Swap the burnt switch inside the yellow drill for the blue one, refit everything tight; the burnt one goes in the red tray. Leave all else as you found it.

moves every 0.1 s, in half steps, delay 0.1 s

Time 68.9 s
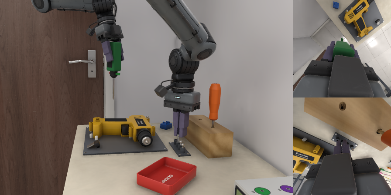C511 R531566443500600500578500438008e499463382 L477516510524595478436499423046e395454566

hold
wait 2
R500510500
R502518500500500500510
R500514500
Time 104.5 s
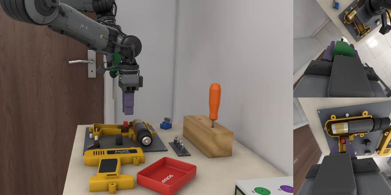C511 R490558472500600501523501403024e441477405 L477516510524595478436499423046e394454566

hold
hold
hold
hold
R500512500500502498500
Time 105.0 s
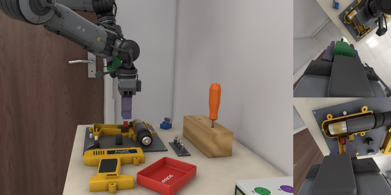C511 R489560471500600501518501402024e439476406 L477516509524595478436499423046e394454566

R500524500
R500528500
R500522500
R500512500
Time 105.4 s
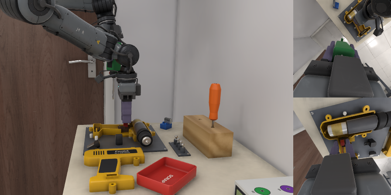C511 R490564471501600500517500401024e438476408 L477516510524595478436499423046e394454566

hold
R500502500
R500500500498500500476
hold
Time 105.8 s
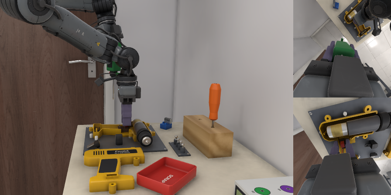C511 R490566471501600500517500401024e438476409 L477516509524595478436499423046e394454566

R500500500500500500500
hold
R500500500
hold
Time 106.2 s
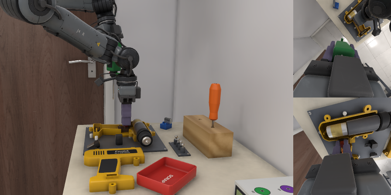C511 R489566471500600500517500401011e438476409 L477516509524595478436499423046e394454566

hold
hold
R500472500
R502448502500498500500
R509450503500482500500
